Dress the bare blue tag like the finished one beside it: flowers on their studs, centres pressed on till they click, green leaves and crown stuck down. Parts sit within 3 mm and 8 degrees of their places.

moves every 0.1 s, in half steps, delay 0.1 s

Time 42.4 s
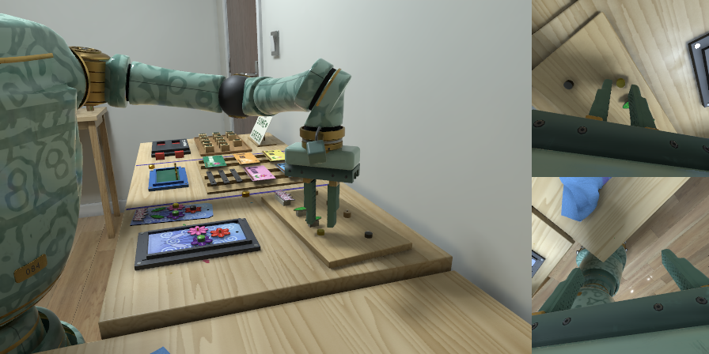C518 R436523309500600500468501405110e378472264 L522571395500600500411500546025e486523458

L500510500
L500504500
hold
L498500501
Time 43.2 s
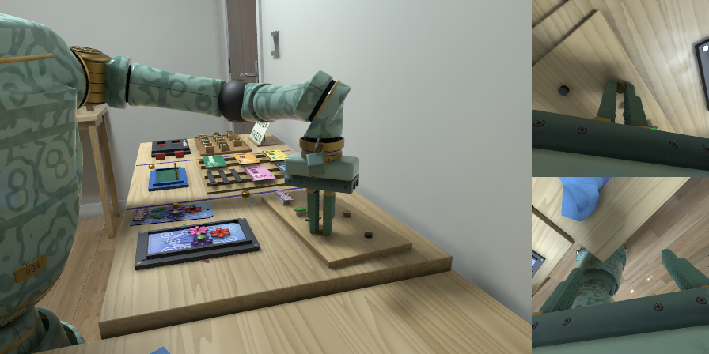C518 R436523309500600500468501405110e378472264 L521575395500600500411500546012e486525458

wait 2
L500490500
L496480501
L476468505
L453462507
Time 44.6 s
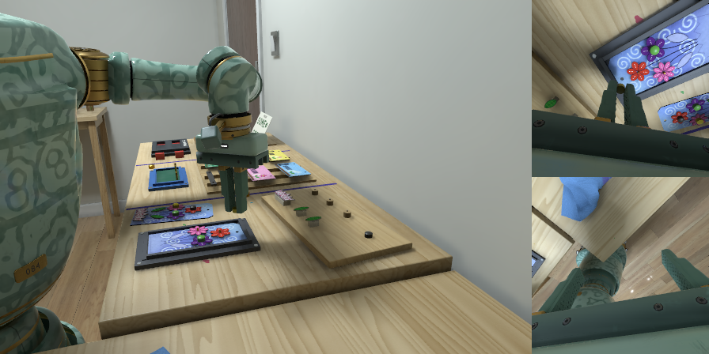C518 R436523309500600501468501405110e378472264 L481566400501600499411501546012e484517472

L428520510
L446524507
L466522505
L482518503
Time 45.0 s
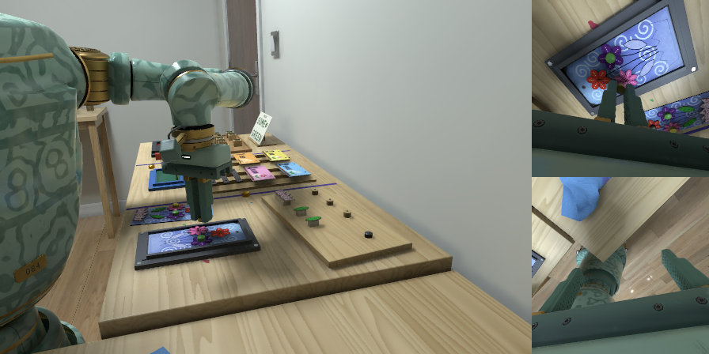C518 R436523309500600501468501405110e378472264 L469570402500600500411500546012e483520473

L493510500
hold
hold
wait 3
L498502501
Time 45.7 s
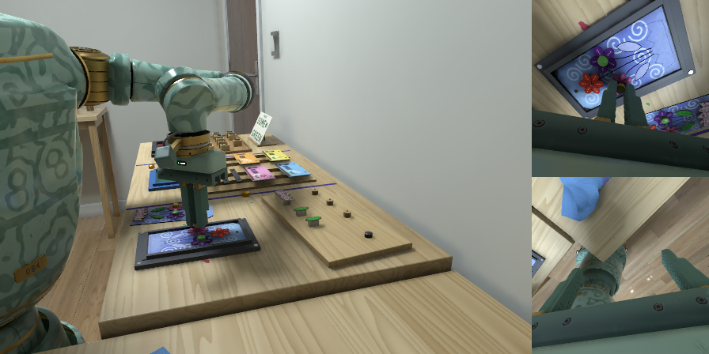C518 R436523309500600500468501405110e378472264 L468572402500600500411500546012e483521473

L498504501
L501508502
L500508500
L498510501
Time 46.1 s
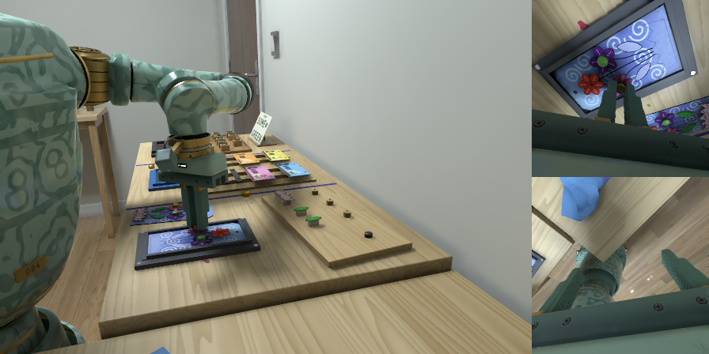C518 R436523309500600500468501405110e378472264 L469573402500600500411500546012e483521473

L498510501
L498512501
hold
L500512500
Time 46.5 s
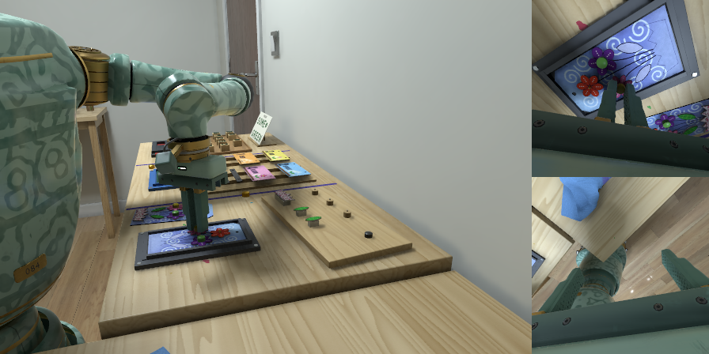C518 R435523309500600500468501405110e378472264 L468574402500600499411501546012e483522473

hold
hold
L498506501
L498500501501500502510
L498500501501500502508
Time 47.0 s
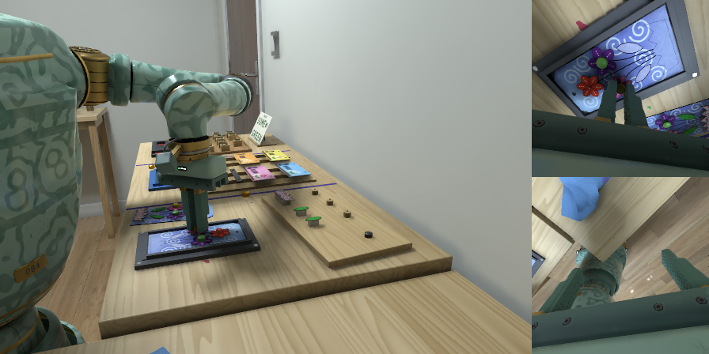C518 R436524309500600500468501405110e378472264 L468574402500600500411500546013e483522473

L498500501
hold
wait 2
L500490500
L503480500
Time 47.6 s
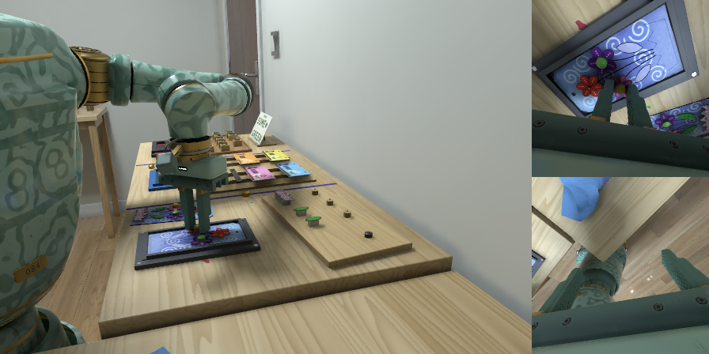C518 R436523309500600500468501405110e378472264 L468574402499600500411499546020e483522473

L525470497
L553464491499498498505e503484498
L578468488500496500500e504488495
L596474486500496500500e505490487
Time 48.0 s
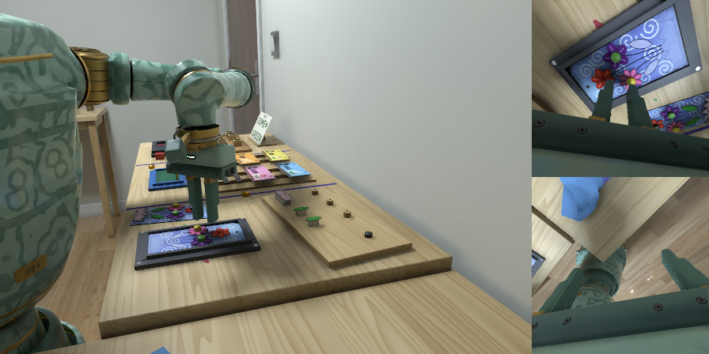C518 R436523309500600500468501405110e378472264 L474568401500600500411500546020e483519473

L603482485499496498500e506494481
L604488484500496497500e507502475
L604492484
L604494484499496498500
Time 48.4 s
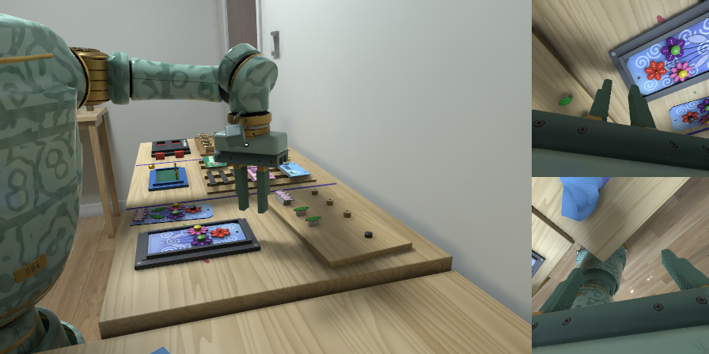C518 R436523309500600500468500405110e378472264 L496564398499600500410500543025e485517469

L604498484499496498500
L606502486500496497500
L604506484500496497500
L597510484
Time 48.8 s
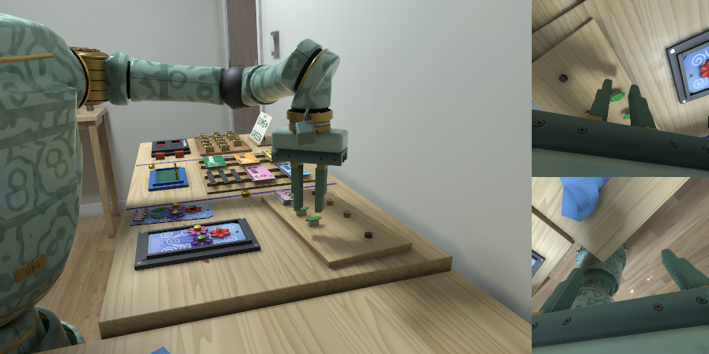C518 R436523309500600500468500405110e378472264 L519564395499600500409499541025e487518458

L581514486499496498500
L563516489
L543516494499498496500
L523516498499498496500
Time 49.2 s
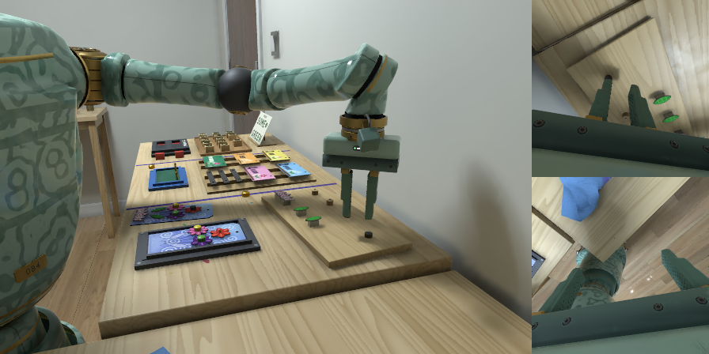C518 R436523309500600500468500405110e378472264 L537566392498600500408498538025e487518443

L510510500500498497500
hold
hold
hold
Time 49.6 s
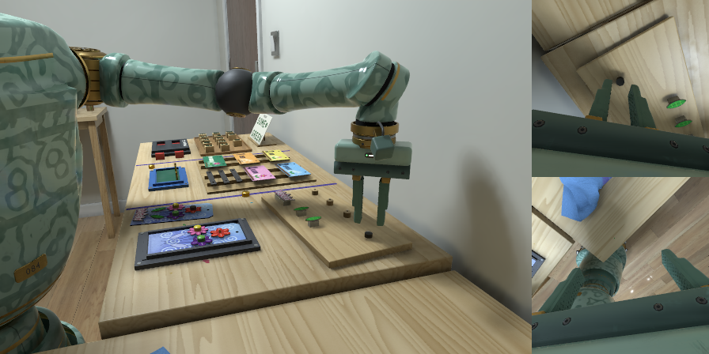C518 R436523309500600500468500405110e378472264 L540569391499600500407500537025e487519440

L500514500
L500526500
L498526501
L498518501
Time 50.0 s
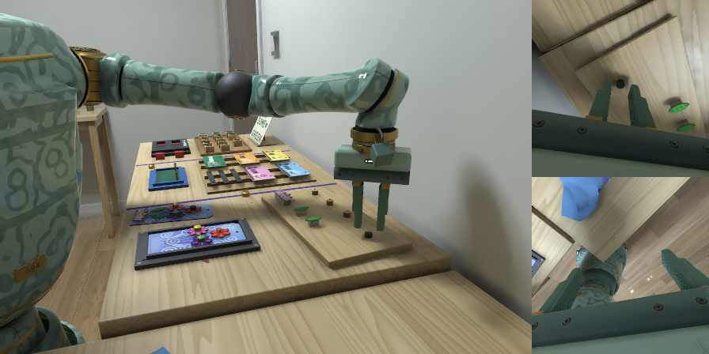C518 R436523309500600500468501405110e378472264 L540572391500600500407500537025e487520439

L498512501
hold
L500500500
L500498500500500500482
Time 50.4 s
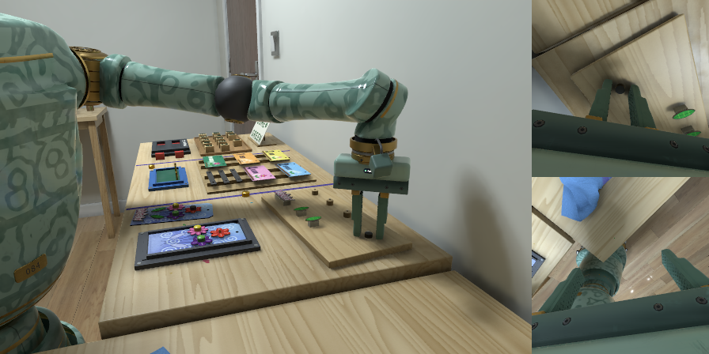C518 R436523309500600500468501405110e378472264 L540575392500600500407500537025e486522440

hold
hold
hold
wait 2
L498490501
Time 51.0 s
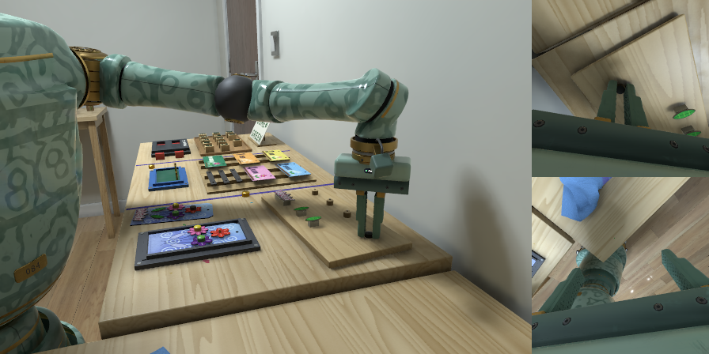C518 R436523309500600500468501405110e378472264 L540575391500600500407500537012e486522439

L494480502
L472468503
L444462508
L417466511
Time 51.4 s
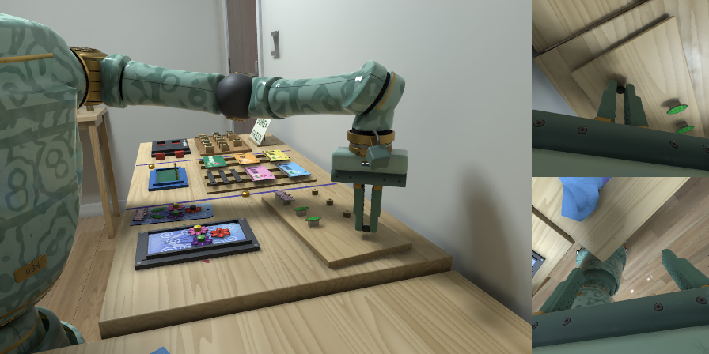C518 R436524308500600501468501405110e378472264 L538571392500600500407500537012e487521443

L399474514
L390484515
L386492516
L386498516
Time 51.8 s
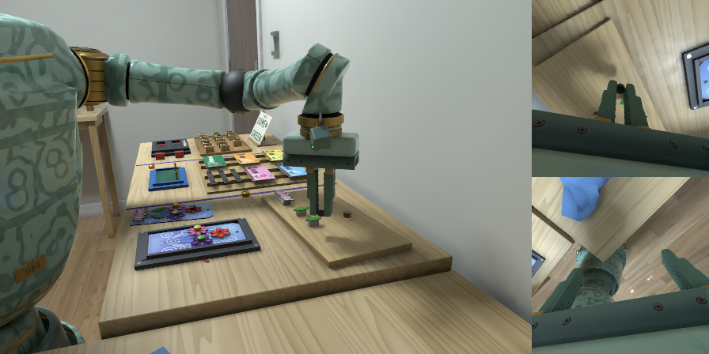C518 R436523309500600501468501405110e378472264 L518565394501600500407501537012e486519459

L387502514
L392508514
L396514513
L412520511
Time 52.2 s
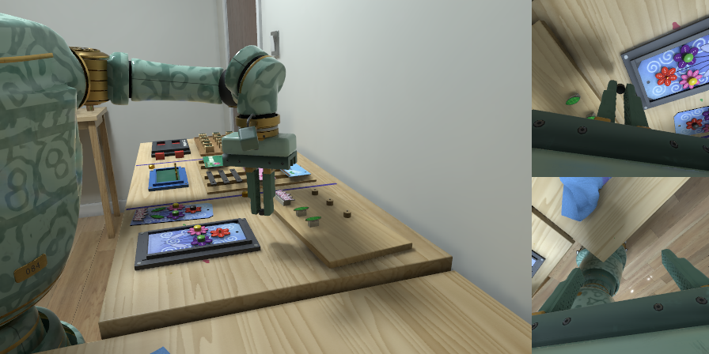C518 R436523309500600501468501405110e378472264 L494565397501600500407501537012e485518469

L433524509
L456524504
L477520502
L488510501
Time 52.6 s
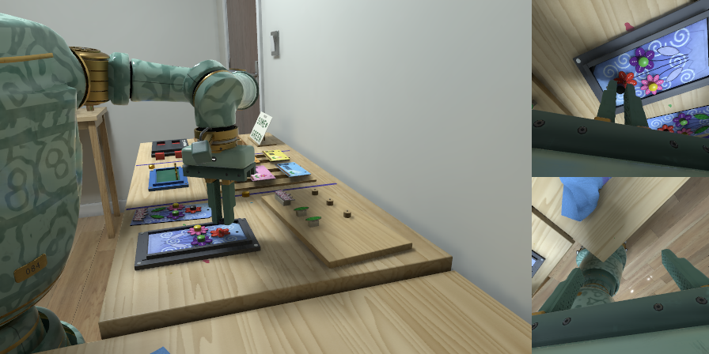C518 R436523309500600501468501405110e378472264 L480570399500600500407500537012e484520471

L496502501
hold
hold
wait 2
L500502503
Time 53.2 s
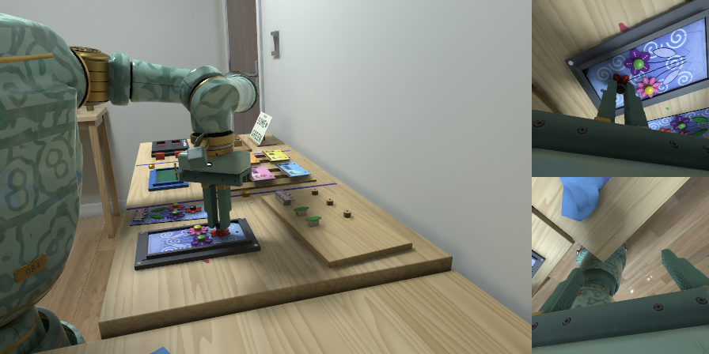C518 R436523309500600500468500405110e378472264 L478572399500600500407500537012e483521471

L500504503
L500508500
L500510500
L498510501
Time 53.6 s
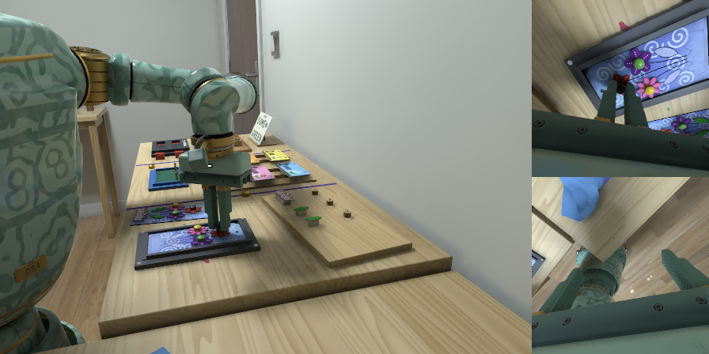C518 R436523309500600500468500405110e378472264 L479573399500600500407500537012e483522471

L498510501
L498512501
L498514501
hold
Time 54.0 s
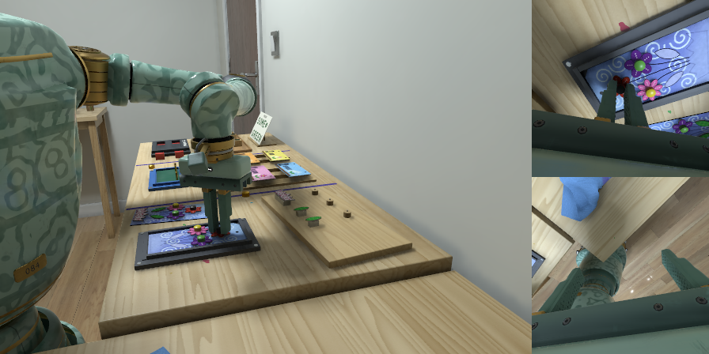C518 R435523309500600500468501405110e378472264 L478574399500600499407500537012e483522471

hold
L498506501
L498500501501500502510
L498500501500500500508
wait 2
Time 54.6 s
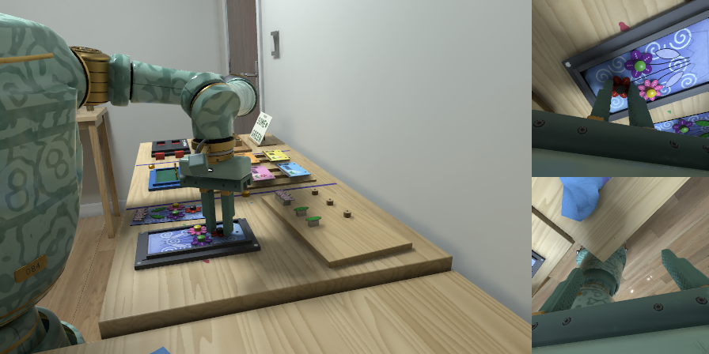C518 R436524309500600500468501405110e378472264 L478574399500600500407500537020e483522471

L500498500
hold
hold
L500490500
L501480502502502499500
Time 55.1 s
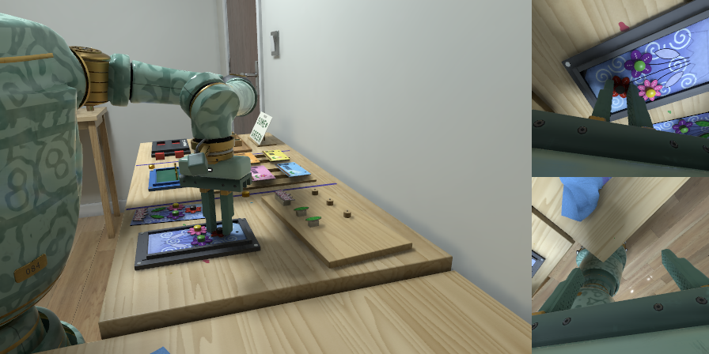C518 R436523309500600500468501405110e378472264 L478574399500600500407500537020e483522471

L511470502500516500500e502490499
L527466503500528500505e501492502
L549468507500534500500e500492503
L567470508500534500500e500494500
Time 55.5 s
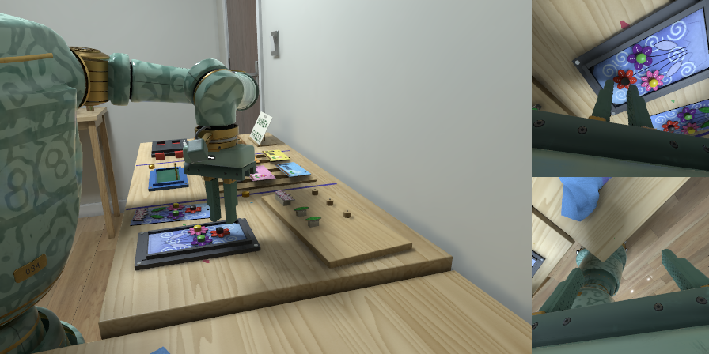C518 R436523309500600500468500405110e378472264 L483567400500600500413500550025e483519472

L575478508500534500500
L576488507500536500500
L577494508500536497500
L576500510500534497500
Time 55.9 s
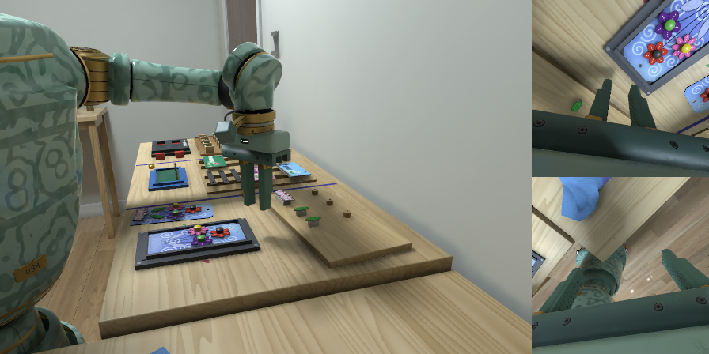C518 R436523309500600500468500405110e378472264 L497564401499600500428499569025e484520471

L569506507500534497500
L560510504499534498500
L545514505499534498500
L532516504500534497500
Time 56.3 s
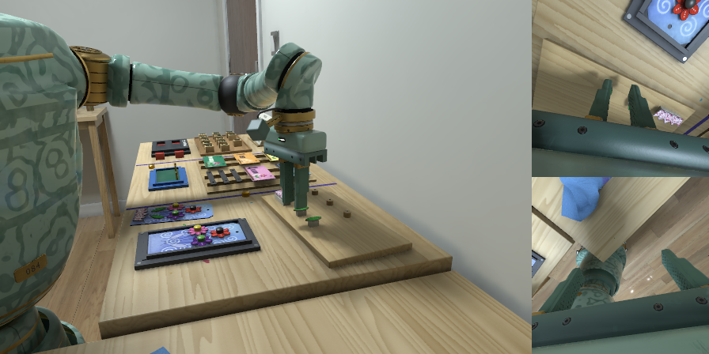C518 R436523309500600500468500405110e378472264 L512565403499600500448500586025e484523468

L521516502500526497500
L511512502499516498500
L503506500500508500500
hold
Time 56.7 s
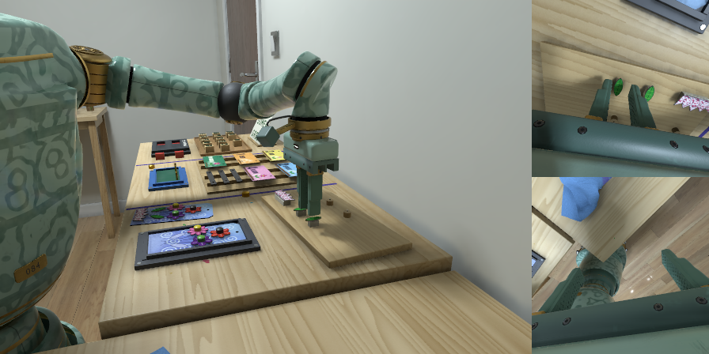C518 R436523309500600500468501405110e378472264 L518568403500600500466500594025e484527466

hold
hold
L500508500
L499516498
